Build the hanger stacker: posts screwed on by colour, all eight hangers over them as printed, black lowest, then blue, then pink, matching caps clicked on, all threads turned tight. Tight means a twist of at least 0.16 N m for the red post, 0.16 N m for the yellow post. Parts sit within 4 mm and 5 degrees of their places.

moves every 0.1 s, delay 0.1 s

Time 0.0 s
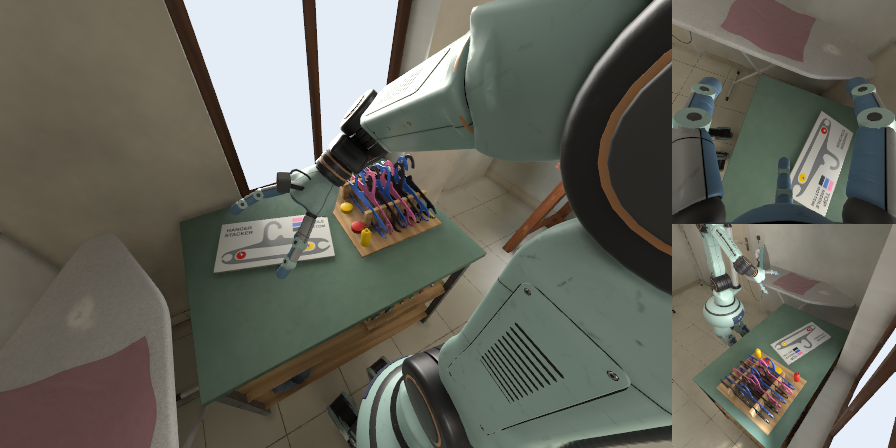C549 R472585320435567466465513593142t500418647i571541647m429541647e536503267

hold
R500503500
R500510500e500510500
R500518499e500519499
R501523498e500523500
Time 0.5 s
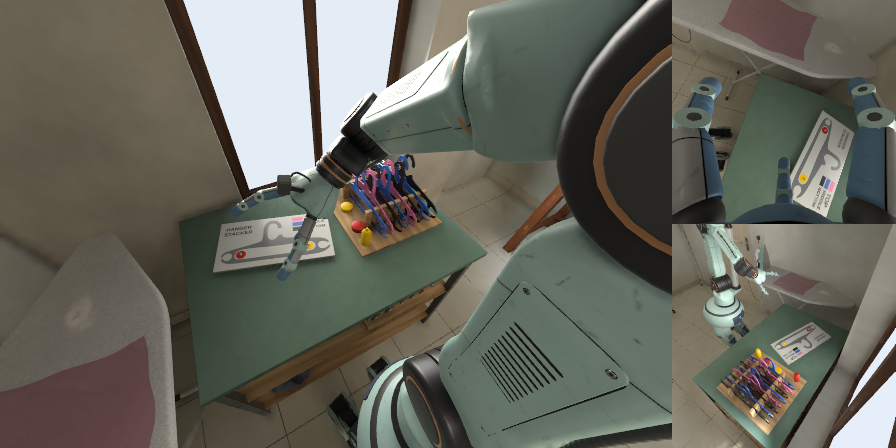C549 R473586320435567466465513593142t500418647i571541647m429541647e537502267

R501522499e499521501
R499523502e499521501
R499521502e499521501
R500519500e499520500
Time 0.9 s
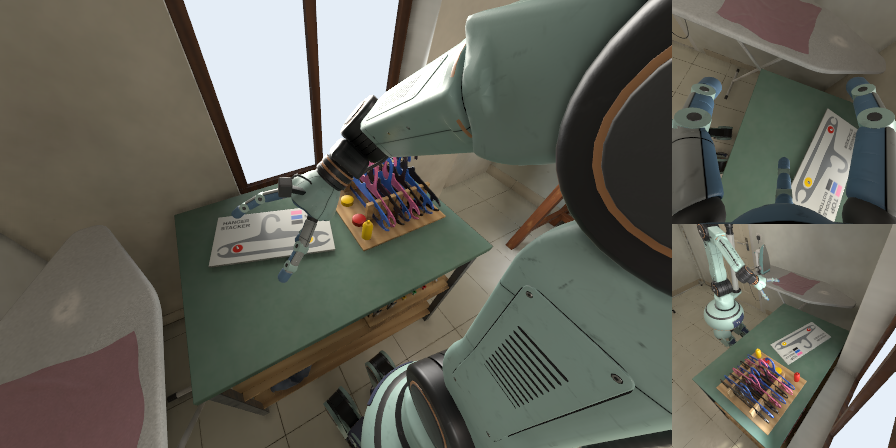C549 R473587320435567466465513593142t500418647i571541647m429541647e536502267

R500518500e500520499
R500513500e500519497
hold
hold
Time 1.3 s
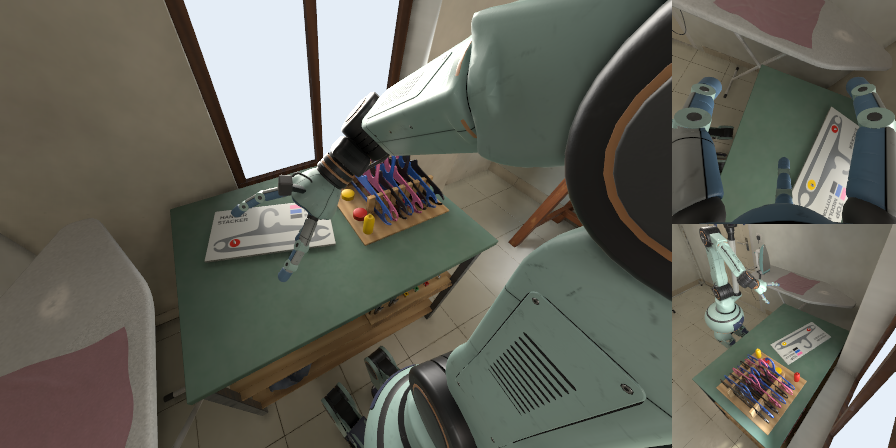C549 R473585319435567466465513593142t500418647i571541647m429541647e537502266

hold
hold
hold
hold
R500500500 B503496496
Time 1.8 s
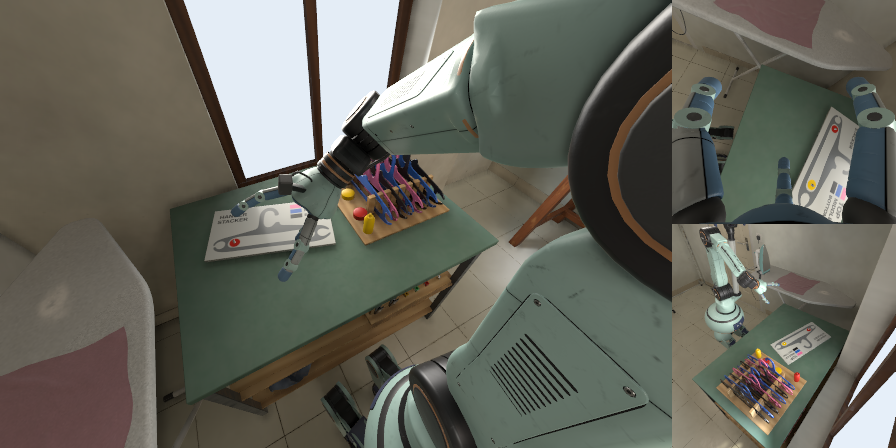C549 R473585319434567466465513593142t500418647i571541647m429541647e537503266

B508488490
B512481483
B516475478
B519470474
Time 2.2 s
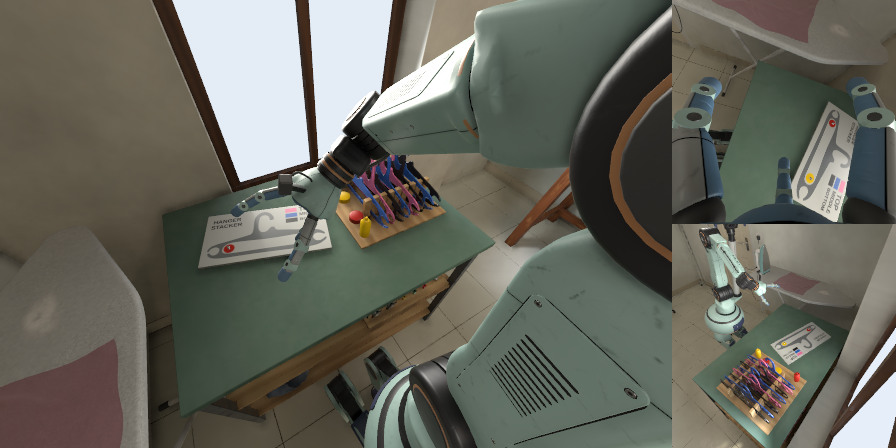C549 R473585319435567466465513593142t500418647i571541647m429541647e537503266

B521467471
B521467471
B521468472
B518472475
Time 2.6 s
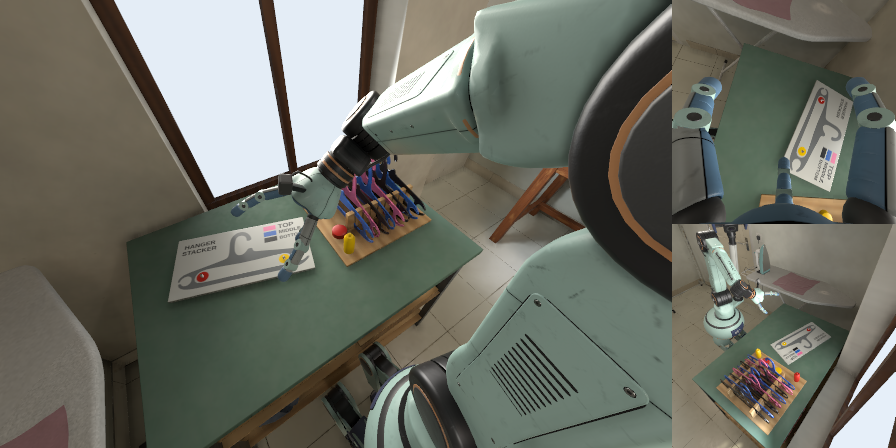C549 R473585319434567466465513593142t500418647i571541647m429541647e537503266

B515477479
B511483484
B506490491
hold
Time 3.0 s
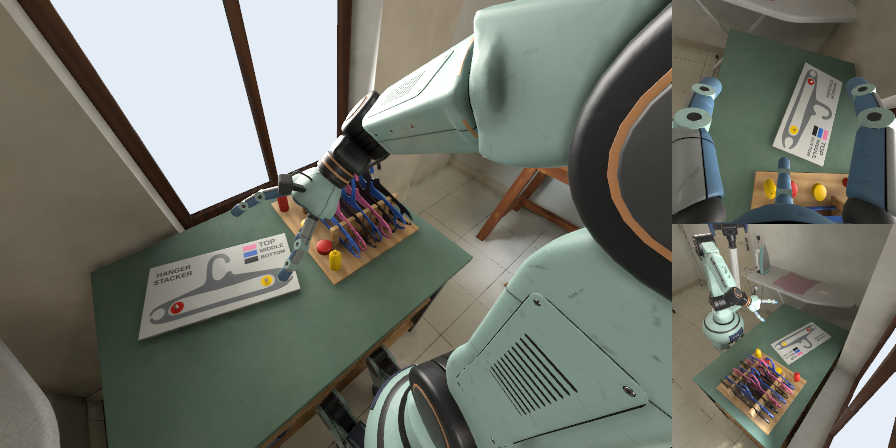C549 R473585319434567466465513593142t500418647i571541647m429541647e536503265

hold
hold
hold
hold
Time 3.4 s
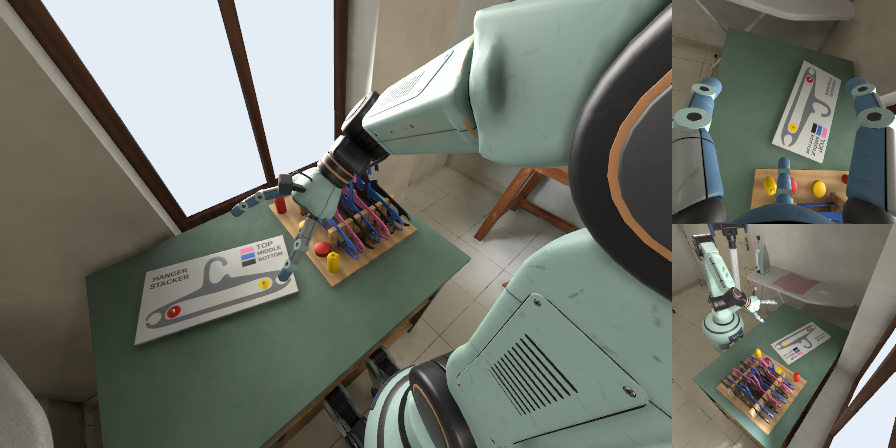C549 R473585319434567466465513593142t500418647i571541647m429541647e537503266

hold
hold
R502505503503497499500t500509500i492495500m508495500
R506512506507493497500t500512500i490494500m510494500
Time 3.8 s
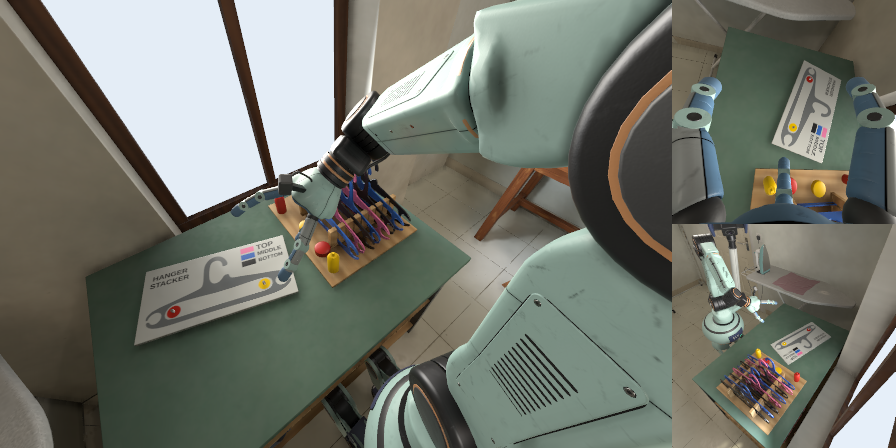C549 R473585319435568466464512593142t500418647i570541647m430541647e537503266

R510520511512486494500t500511500i491495500m509495500
R514528516517480492500t500508499i491495499m509495499
R518537521521475490500t500506500i491495500m509495500
R522541524524471488500t500505500i491495500m509495500
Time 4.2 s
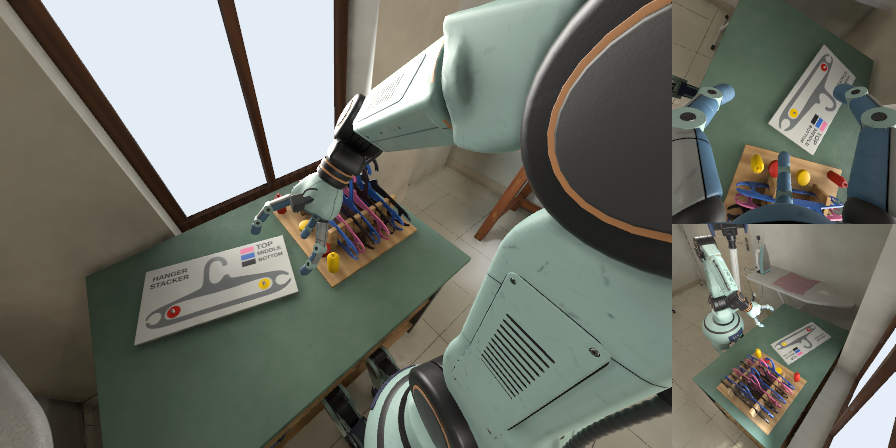C549 R479596325450580467443498582117t500433647i557533647m443533647e535504271

R523541526524468487500t500506500i490494500m510494500
R523542528523466487500t500507500i490494500m510494500
R523544530522465487500t500508500i490494500m510494500
R522544528520467487500t500508500i490494500m510494500
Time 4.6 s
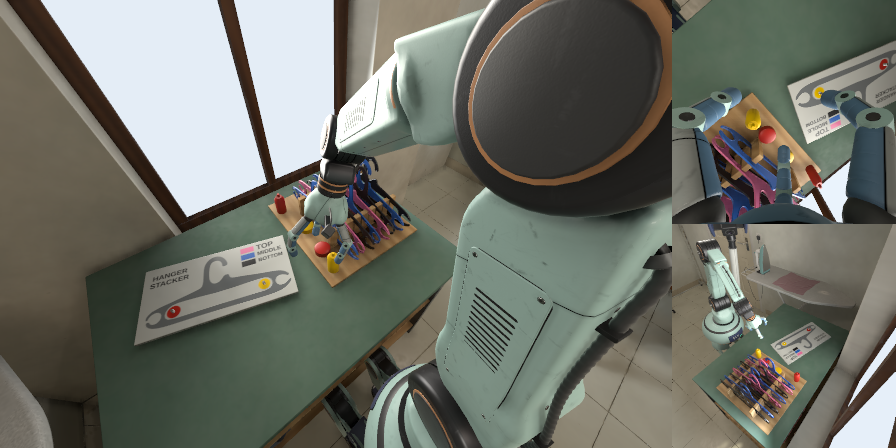C549 R490615337479596480410489542094t500441647i546526647m454526647e531506281

R519542524517470489500t500508500i490494500m510494500
R513537519513476492500t500508500i489494500m511494500
R509529513509484494500t500508500i489494500m511494500
R505520507505491496500t500511500i495497500m505497500
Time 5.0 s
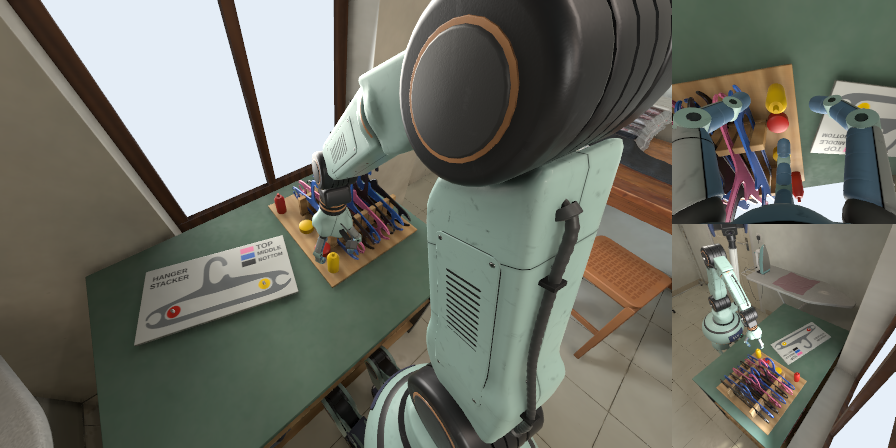C549 R497633347498600497400498500069t500451647i534519647m466519647e526509290

R502511502t500512500i495497500m505497500
R500503500501499500500t500512500
R500500500t500502500i495497499m505497499
Rt500509497i486492495m514492495
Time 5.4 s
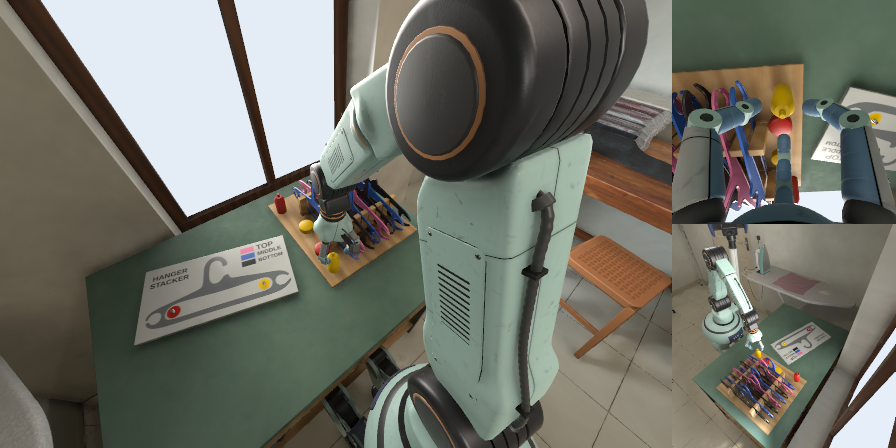C549 R498636348500600500400500494050t500465647i528516647m472516647e524511293

R500501500t500504499i496498499m504498499
R500505501t500511497i490495496m510495496
R500511502t500500501i507504502m493504502
R500519502
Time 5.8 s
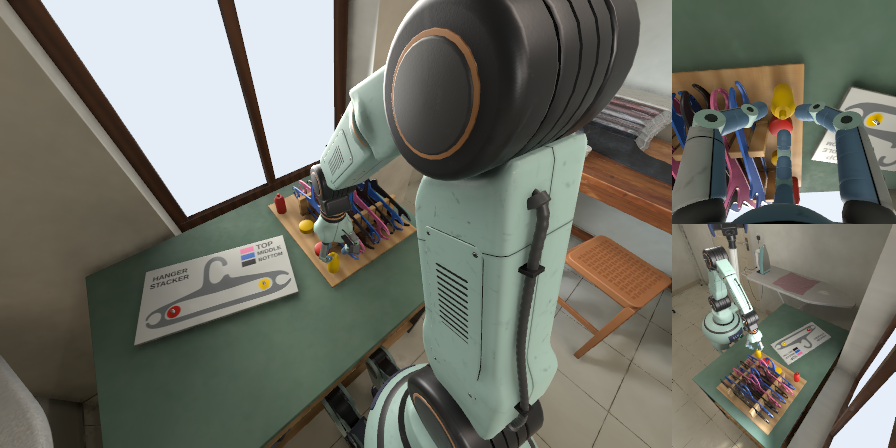C549 R498638349500600500400500495031t500472645i518511644m482511644e524511294

R500524502
R500522501
R500516500
R500509499
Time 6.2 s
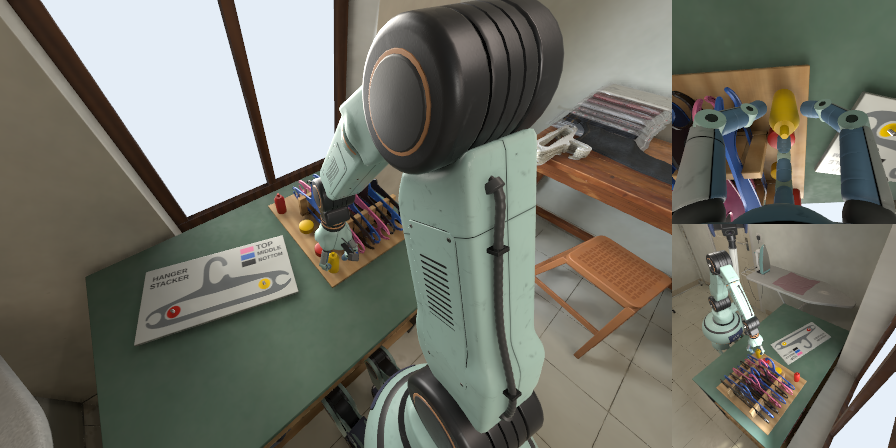C549 R498647349500600500400500495045t500469646i526515646m474515646e521515300

hold
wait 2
Rt500504500i497498500m503498500
hold
Ri496498500m504498500
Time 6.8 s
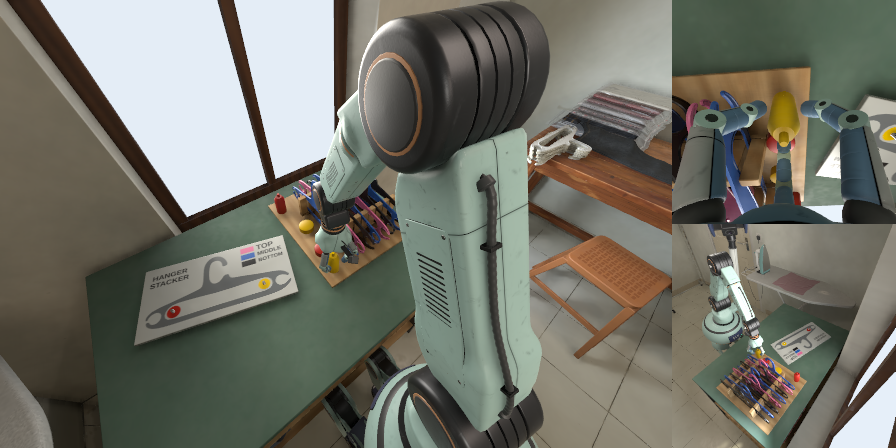C549 R498649349500600500400500495044t500470646i526515646m474515646e520515302

Rt500504500i496498500m504498500
hold
Rt500504500i496498500m504498500
Rt500499500i501500500m500500501
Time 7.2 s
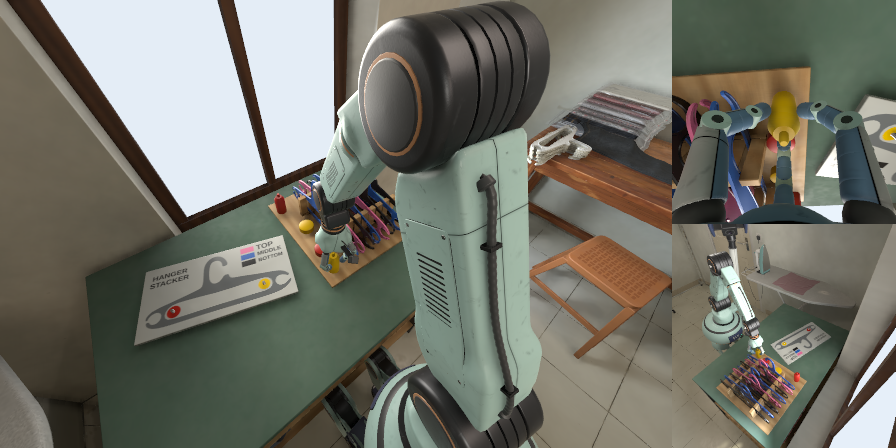C549 R498649349500600500400500495034t500475646i521512646m478513647e520515302

Rt500503499i495497498m505497498
Rt500508497i489494495m511493495
Rt500512495i485492493m515491492
Rm514492493
R500499500
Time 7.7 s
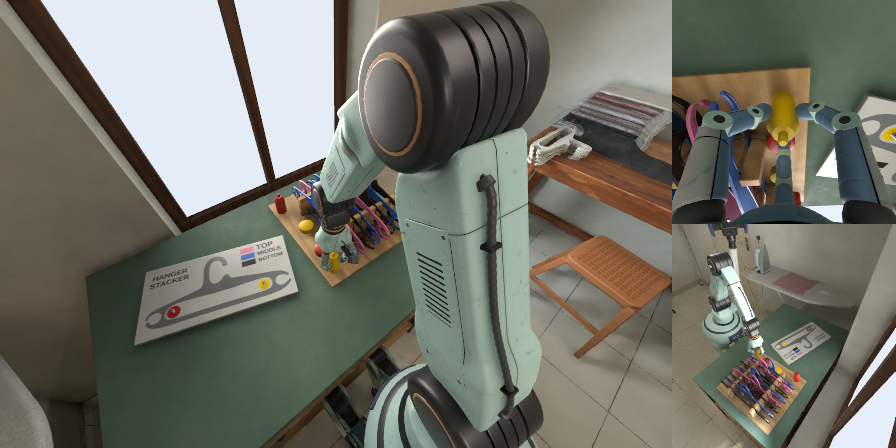C549 R498649349500600500400500495031t500476646i520511646m480511646e520515302

R500497500500499500500t500510496i487492494
R499493500
R495489499500493500500
R488484498500485500500
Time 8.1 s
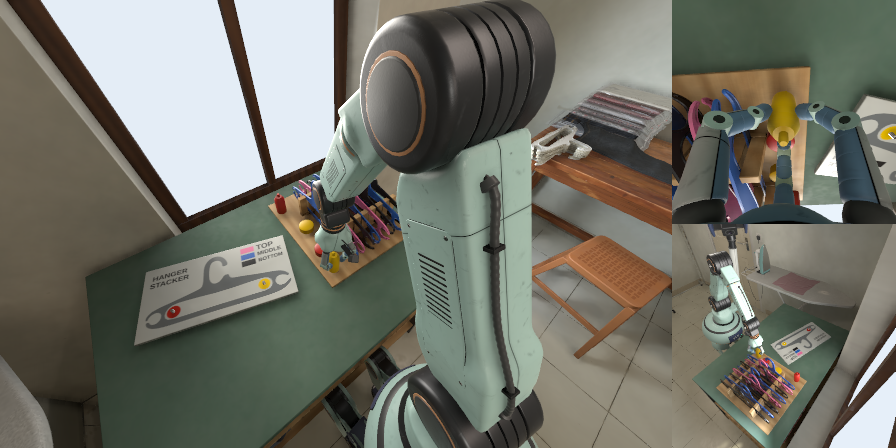C549 R498647349500600500400500494031t500476646i520511646m480512646e521515301

R480482495500475500500
R472482493499464500500
R467486492499456500500
R462490491500452500500
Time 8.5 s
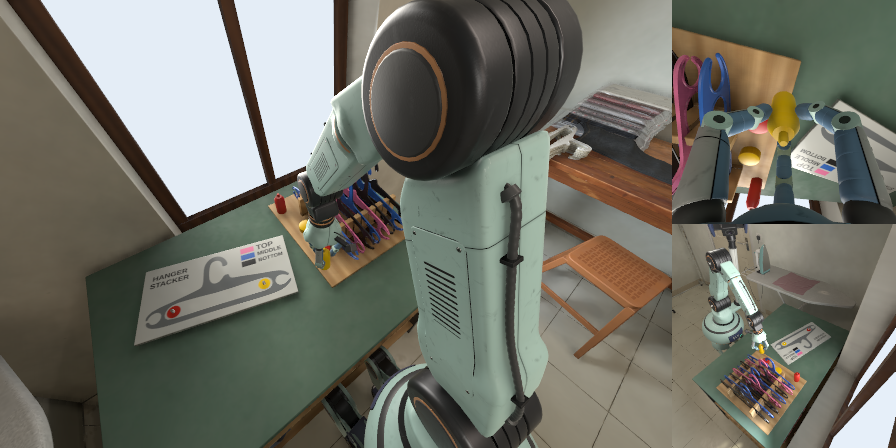C549 R490640347500600499409500458031t500476646i520511646m480512646e520513296

R460493489500450501500
R461495488499450501500
R461496489500450501500
R461497489500450501500
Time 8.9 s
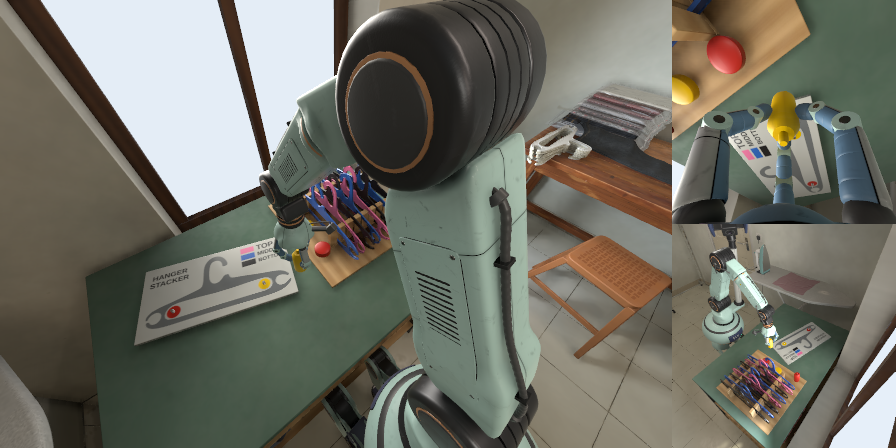C549 R473637342500600499463499407031t500476646i520511646m480512646e516514295

R461499488500450501500
R463504488501453501500
R468508489501458501500
R475512491501466501500
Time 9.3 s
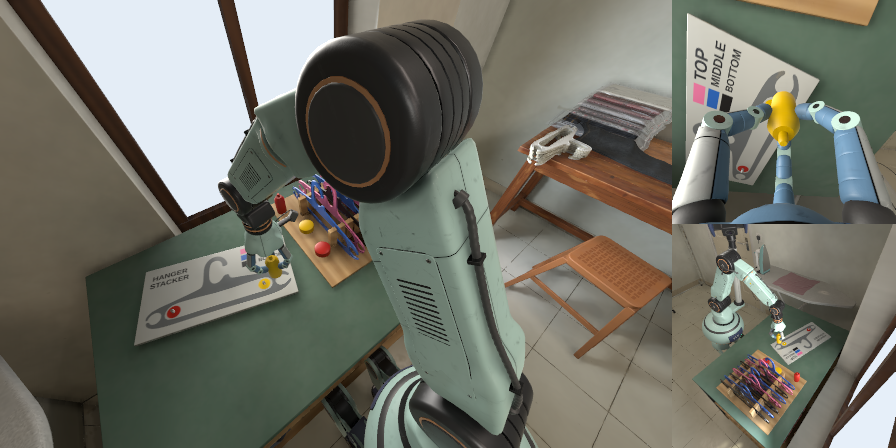C549 R456637337500600499535499406031t500476646i520511646m480512646e508517296

R484512494501478501500
R492510498500489501500
R497507499500495500500
hold
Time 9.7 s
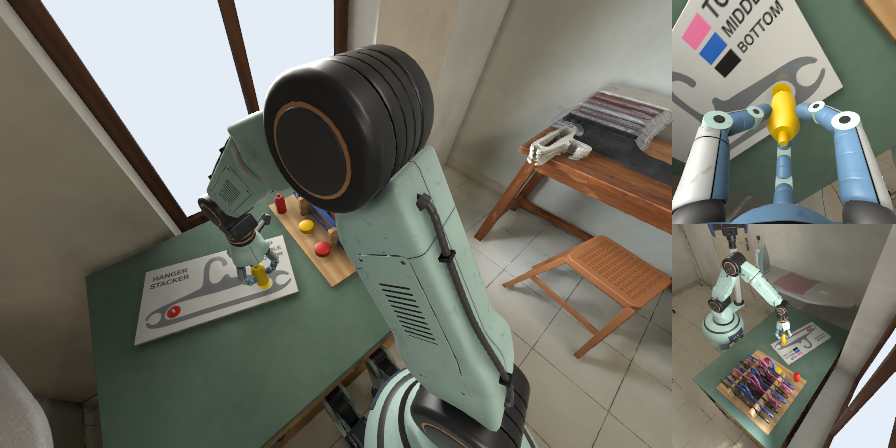C549 R448642334500600500567500426031t500476646i520511646m480512646e502521297

Rm512492494
R500500500
hold
R500502501
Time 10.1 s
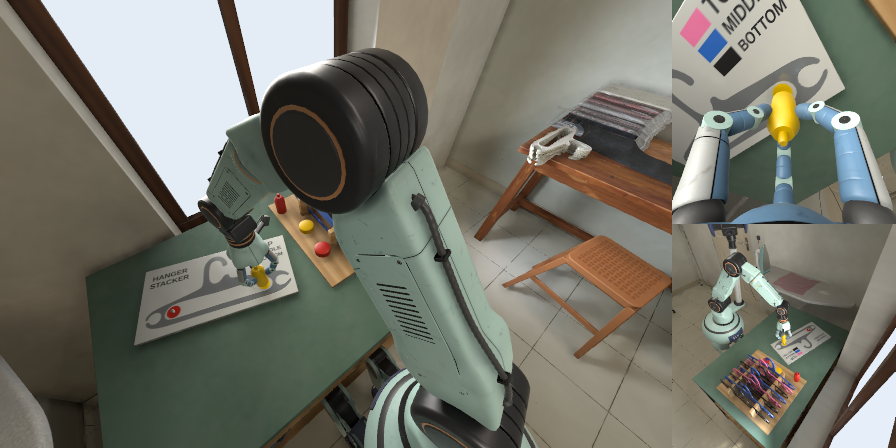C549 R448642334500600500568500426031t500476646i520511646m480511646e502521297

R500504503499500500500
R499506504
R499506503
R500506501
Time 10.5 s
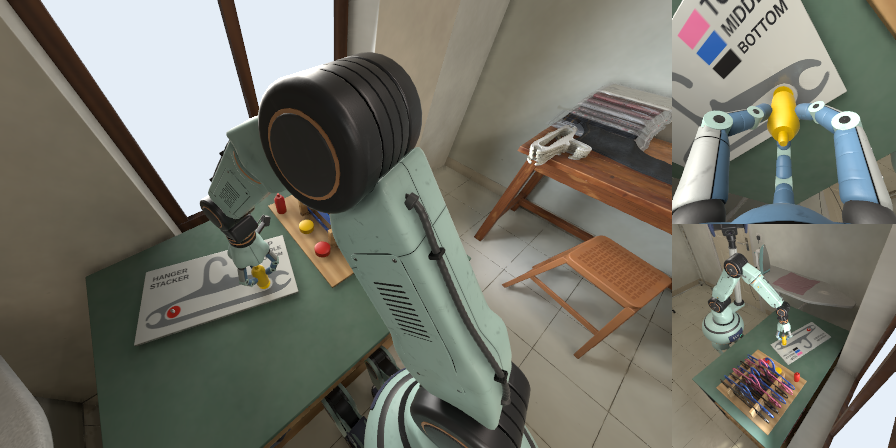C549 R448644335500600499568499426031t500476646i520511646m480511646e501522298

R500506500
R500505500
hold
hold
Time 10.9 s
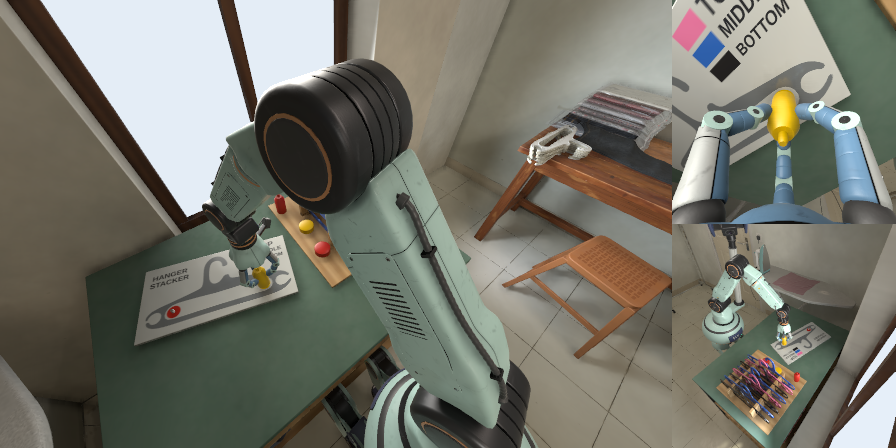C549 R448647336500600499568499426031t500476646i520511646m480511646e500524299

hold
R500501500
R500503500500502500500
R500503500500509500500
R500503500500518500500
